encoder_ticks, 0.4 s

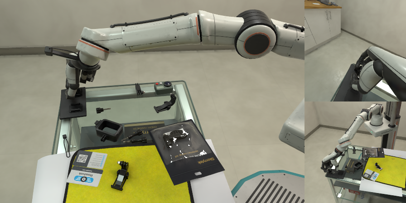R joints -40 71 30 -51 66 77, 800 516 917, 15 33 -93, 82 -56 -7, 9, tips 25 45 154, 25 88 156, 9 63 89, -15 60 80, -31 60 72. Torso joints 533. Camera 60 905 1565, 50 -56 -66, -74 -67 0
1591,2856,2384,1467,2797,2928,9,25,45,154,25,88,156,9,63,89,-15,60,80,-31,60,72,533

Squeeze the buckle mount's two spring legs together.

1591,2857,2383,1467,2797,2928,12,25,44,154,25,89,156,9,63,89,-15,60,79,-30,60,72,533
